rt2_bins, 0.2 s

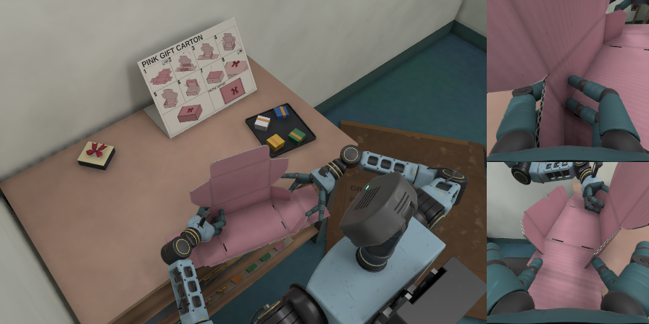R 380 -139 852, 6 93 -37, 99 -2 11, 112, tips 18 -95 112, 19 94 113, -19 46 130, -19 -49 131. L 514 87 827, 31 -87 -40, -95 -26 -18, 2, tips 19 7 128, 19 -11 128, -19 -11 129, -19 4 124. Base. Camera -102 502 2072, 46 -39 -79, -63 -78 2

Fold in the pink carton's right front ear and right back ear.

0 128 128 128 128 128 129 0 128 128 128 128 128 128 128 127 130 128 128 128 128 128 128 128 128 128 255 128 128 128 128 128 128 128 128 128 128 128 128 128 128 128
